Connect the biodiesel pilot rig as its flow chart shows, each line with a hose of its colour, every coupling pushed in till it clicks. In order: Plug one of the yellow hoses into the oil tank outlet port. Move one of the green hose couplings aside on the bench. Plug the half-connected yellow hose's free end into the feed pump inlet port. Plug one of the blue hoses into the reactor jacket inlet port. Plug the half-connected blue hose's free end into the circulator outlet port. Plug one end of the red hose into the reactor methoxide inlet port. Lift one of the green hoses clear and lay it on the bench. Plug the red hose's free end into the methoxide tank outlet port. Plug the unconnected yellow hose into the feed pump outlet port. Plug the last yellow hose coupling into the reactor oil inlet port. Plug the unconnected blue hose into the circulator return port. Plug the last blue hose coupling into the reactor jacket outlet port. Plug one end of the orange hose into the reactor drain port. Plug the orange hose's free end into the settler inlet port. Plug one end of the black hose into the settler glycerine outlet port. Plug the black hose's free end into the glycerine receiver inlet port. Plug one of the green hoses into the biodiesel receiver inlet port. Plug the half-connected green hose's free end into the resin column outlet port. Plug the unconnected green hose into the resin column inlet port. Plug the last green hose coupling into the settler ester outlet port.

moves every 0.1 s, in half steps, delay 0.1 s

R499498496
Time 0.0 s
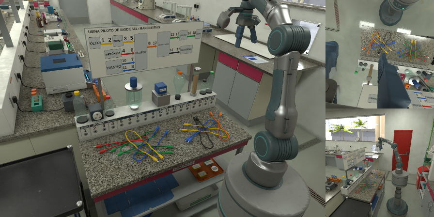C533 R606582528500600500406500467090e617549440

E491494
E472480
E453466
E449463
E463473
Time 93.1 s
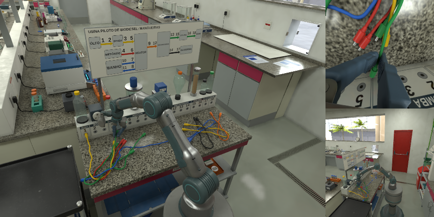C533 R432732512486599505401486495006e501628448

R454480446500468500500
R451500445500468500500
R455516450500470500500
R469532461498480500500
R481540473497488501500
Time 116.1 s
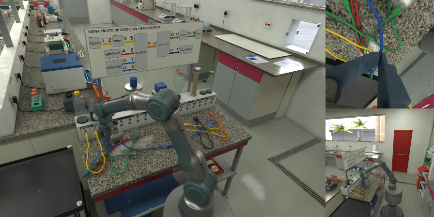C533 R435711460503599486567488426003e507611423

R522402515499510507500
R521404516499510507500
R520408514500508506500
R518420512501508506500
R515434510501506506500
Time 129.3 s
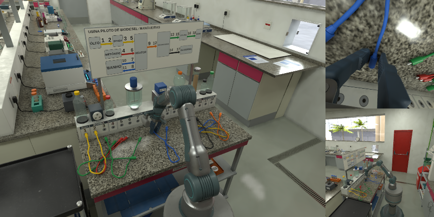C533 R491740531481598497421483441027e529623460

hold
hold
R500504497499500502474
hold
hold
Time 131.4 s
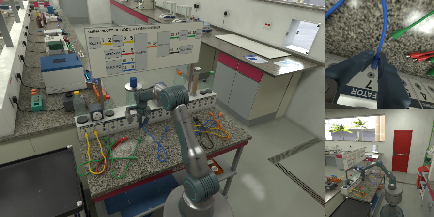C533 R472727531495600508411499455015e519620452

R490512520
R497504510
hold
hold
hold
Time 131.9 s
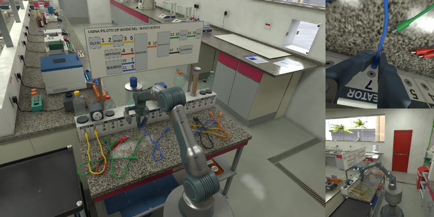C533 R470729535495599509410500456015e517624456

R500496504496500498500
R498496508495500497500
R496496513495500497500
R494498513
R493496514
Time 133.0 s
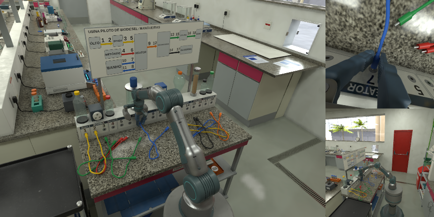C533 R468729539497600506410500456015e514629460

R499498506
R496498513
R494498517
R491498518
R491498518
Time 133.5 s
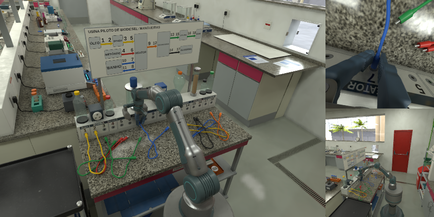C533 R467729541497600505410500456015e514630461

hold
R498496508
R500496504
R501496503
R501498503
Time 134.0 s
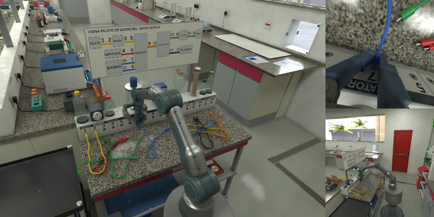C533 R467729542496600508410500456015e514630461

hold
hold
hold
R503498499496500498511
R503498495
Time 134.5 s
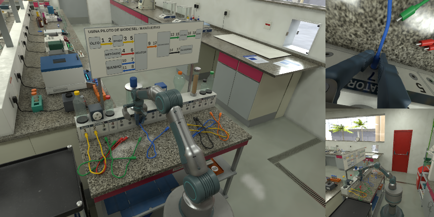C533 R467729542496600508410500456015e514630461

R502498492
hold
R501496494
hold
hold
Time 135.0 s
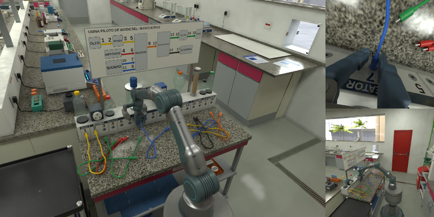C533 R467729541497600506410500456027e514630460

hold
R503498499
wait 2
R504480493
R511462487499502502500
R525448486501504503500
R542448487500510504500
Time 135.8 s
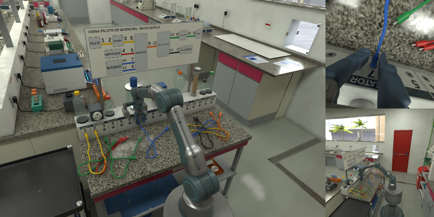C533 R468725539497600506410500457026e515628459

R568460493497516505500
R590474500497522507500
R610484507496526509500
R618484510498530510500
R620484511499530510500
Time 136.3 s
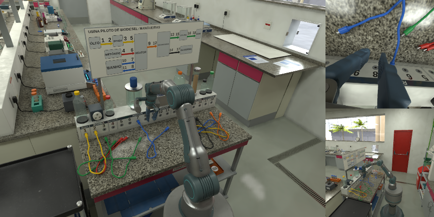C533 R489717539491599506404493473027e526619454

R615486509498530510500
R603488506498526508500
R590488507499524506500
R574490505502520504500
R560492504502516504500
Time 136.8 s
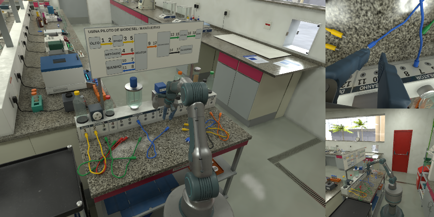C533 R515714542484598508401484497027e541614451

R544494501500510502500
R530494500500508502500
R514496500
hold
hold
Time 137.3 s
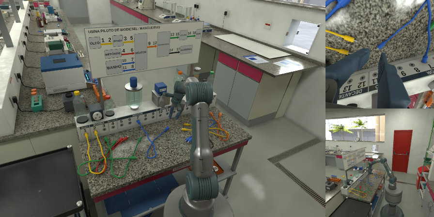C533 R524713543482598509402482505027e546613450

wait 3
R498496498
hold
R498498498
hold
hold
R494508496500510500500
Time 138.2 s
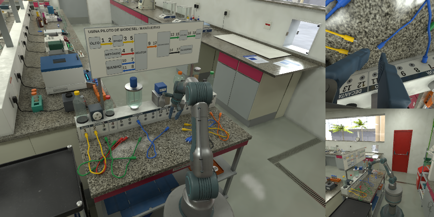C533 R524713543483598509402482505027e546613450

R486520497500520500500
R480534495500532500500
R476540497502538500500
R475542496502538500500
R477538497502536500500
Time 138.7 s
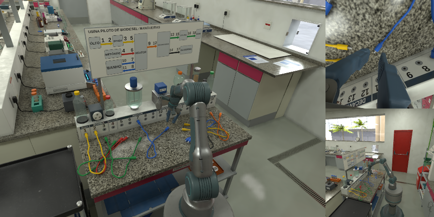C533 R519721543486598513406482528027e543613451

R480532498501532502500
R484528498501528502500
R487526495500524500500
R488526495500520500500
R491528496502514499500
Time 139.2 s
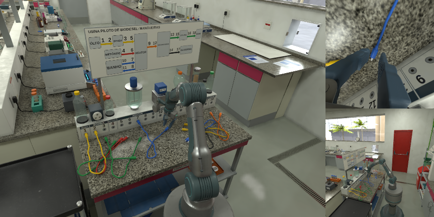C533 R515730542489598516416482551027e540615453

R493532500503512501500
R494534499
R497532499500504500500
R498524501
R500516500
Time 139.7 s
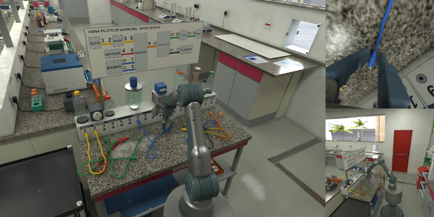C533 R513739543491598518420482558027e537618457

R500508497
hold
hold
R499502498500500500474
hold
hold
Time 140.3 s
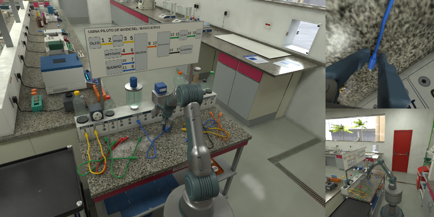C533 R513740543491598517420482558024e537619458

R499500498
hold
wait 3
R500482497
R501462494500498500500
R503444493500494500500
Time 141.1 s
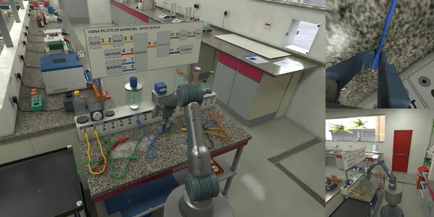C533 R513740543491598518420482558015e537619458

R504438492499490498500
R503438498498480497500
R501442502497470495500
R500450504496460493500
R501460506496452493500
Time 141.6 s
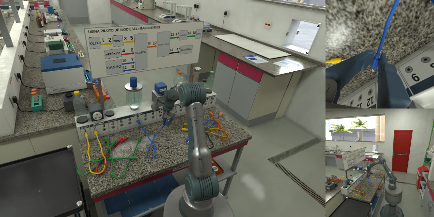C533 R514725542490598515413484546015e539615452

R502474506498444490500
R504486505499438490500
R503496505500436490500
R503502508499440490500
R502508506500448490500
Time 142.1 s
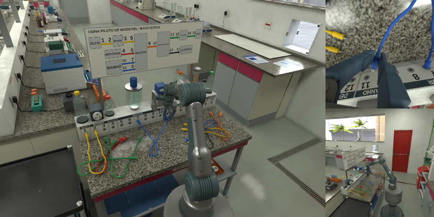C533 R514720544492599509400493497015e539616454

R501514506501454492500
R497520512503462495500
R491524520504472495500
R486528531501482496500
R482528536501490498500
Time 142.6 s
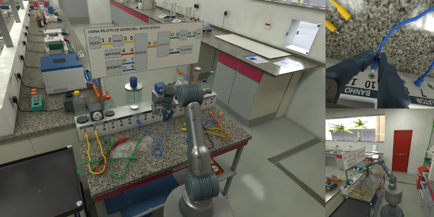C533 R514724548495600508408499460015e537620458

R484522532
R488512521502498501500
R493504510
hold
hold
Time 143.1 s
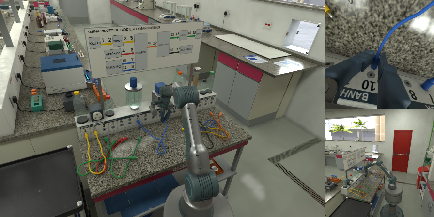C533 R510730555496600508410500455015e534626465

hold
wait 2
R501496503495500497500
R499494506489500495500
R495494511
R494496513
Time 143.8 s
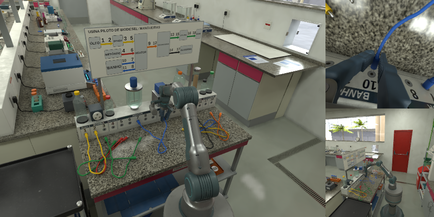C533 R510729556497600505410500456015e534628467

R494496513
R493498514
R491498513
R493498514
R492496516
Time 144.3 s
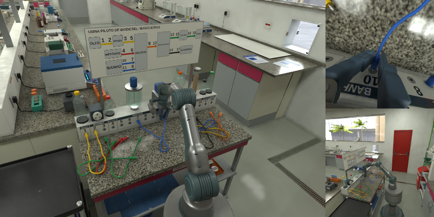C533 R508729559498600503410500456015e532632471

R492496516
R491498518
hold
R497498510
R501496503
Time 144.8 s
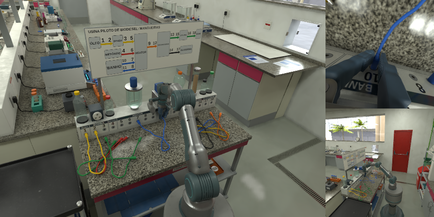C533 R507729561497600504410500456015e532634472

hold
hold
hold
hold
R501498498498500499511
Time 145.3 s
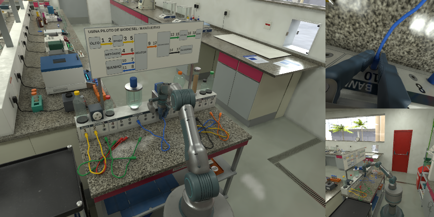C533 R507729561498600505410500456015e532634472

R502498496
R500496496
R498496495
hold
R500498496
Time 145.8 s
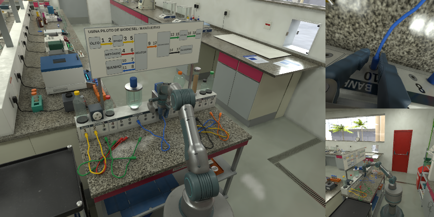C533 R507729561498600504410500456026e532633471

hold
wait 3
R501478489
R502460479500502500500
R495448466499506502500
R481456457498514504500
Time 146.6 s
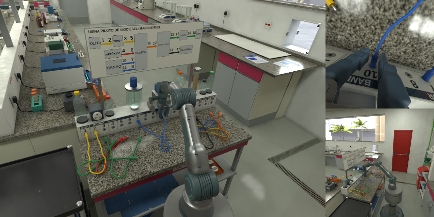C533 R507724558498600504410500456026e532631469

R459472447497524505500
R441488441499534506500
R432496437499538508500
R432498437499538510500
R432500432498538510500
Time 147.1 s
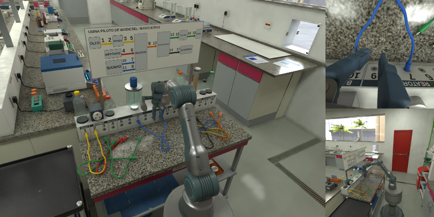C533 R494720544493600504402494481026e530622459

R431502428498540510500
R429502425501540510500
R430500426502542510500
R423500434503544512500
R414502442504544512500
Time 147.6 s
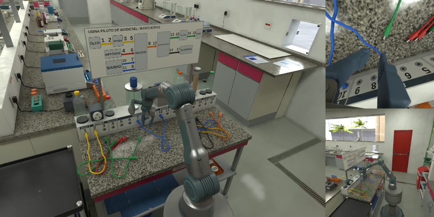C533 R476721526487599508403486518026e525615447

R411506447502544512500
R414504450503542510500
R427504460504536509500
R439504469503530507500
R455504481503522505500
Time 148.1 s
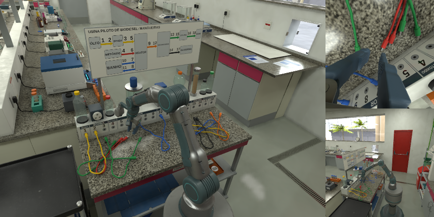C533 R455722514484597517417478551026e518613439

R469502488502514503500
R487498494502508503500
hold
hold
hold
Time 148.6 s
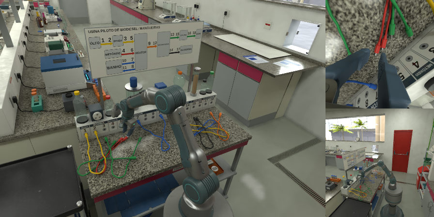C533 R449723512484597520423475558026e514614438

hold
hold
hold
R504496499
R506496501
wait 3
R501514512502500503500
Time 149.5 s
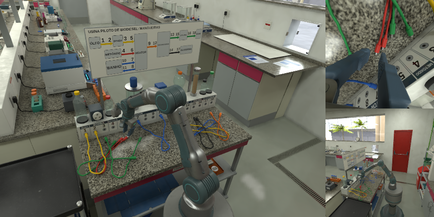C533 R449723513484597520422475558026e514614438

R499530526507498507500
R498546531509498509500
R496546525506500508500
R498544514503500505500
R500538507
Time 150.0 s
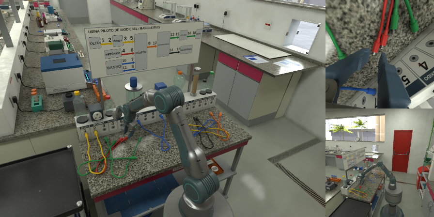C533 R448732518479595524423469556026e512617443

R503528500
R503520498
R502510499
R502502499
hold
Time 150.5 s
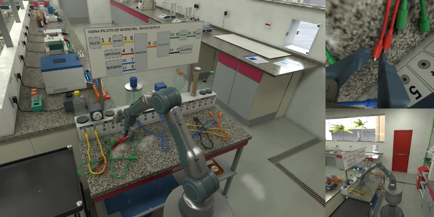C533 R448739519478595524423468556026e510620445

hold
R502500499501500502474
hold
hold
hold
R502496499
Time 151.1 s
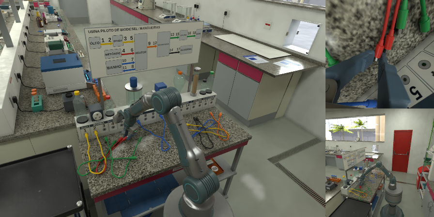C533 R448739519478594524424468556014e510620446

hold
hold
hold
R509494496500492500500
R516490491500484500500
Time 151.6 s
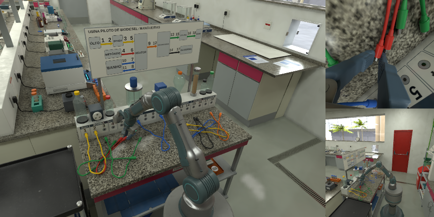C533 R448739519478594525423467555014e510620445

R523488487500476500500
R524490485500474500500
R523498485500474500500
R521500487500474500500
R517502490498478501500
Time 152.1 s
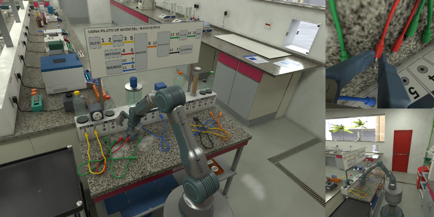C533 R453738516474594520414467540014e515617444

R514500492498486501500
R509500495499492498500
hold
hold
hold
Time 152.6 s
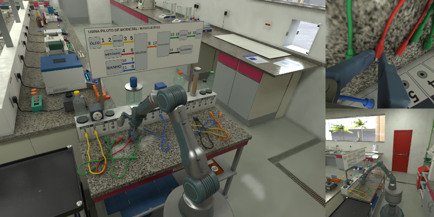C533 R455739515472595517410468529014e516617445

hold
R502496499501500502510
R500496500501500502508
hold
R501498496
R498500488499500496500
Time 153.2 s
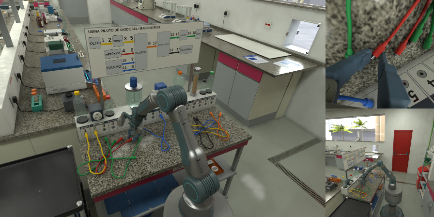C533 R455739515471594517410467530022e516617445

R495500478496500493500
R492502475495500491500
R492504475496500493500
R492506473496500493500
R494506475498500492500
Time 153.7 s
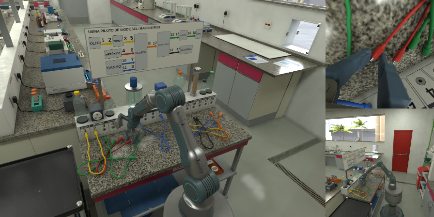C533 R453739510477596514409474531023e514617444

R496504482498498494500
R500502492
R499502498
hold
hold
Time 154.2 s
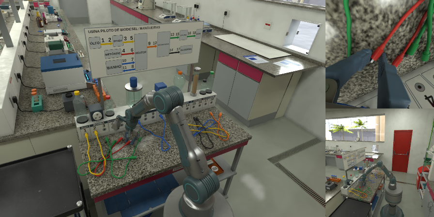C533 R452740507480597513407477530023e512617443

R494500479
R489500464
R490500467
R498502486
hold
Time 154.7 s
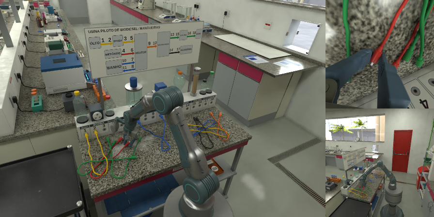C533 R451740503480597513407477530022e512616440

hold
R501500498501500502490
R501500498501500502490
R499500498501500502490
R500500500500502500492
